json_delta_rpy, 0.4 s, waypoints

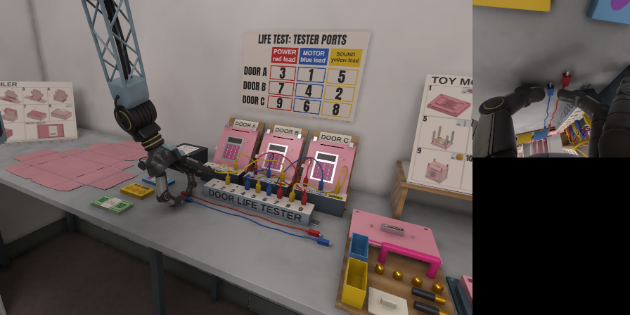R 439 531 13, 46 -14 -88, 63 75 21, 20, tips 0 -23 158, 30 125 157, 0 20 160, -30 123 158. Base. Camera 375 -188 402, 27 90 -34, 96 -27 5

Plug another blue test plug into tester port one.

{"arm": {"position": {"x": 0.5, "y": 1.9, "z": -6.0}, "rotation": {"roll": 0.1, "pitch": -0.1, "yaw": 0.1}, "thumb": {"thumb_x": 0.0, "thumb_y": 0.1, "thumb_z": 0.0}, "index": {"index_x": 0.0, "index_y": 0.2, "index_z": 0.0}, "middle": {"middle_x": 0.0, "middle_y": -0.1, "middle_z": 0.1}, "ring": {"ring_x": 0.0, "ring_y": 2.2, "ring_z": -1.5}}, "base": {"forward": 0.4, "left": 0.1, "turn_left": 0.0}}
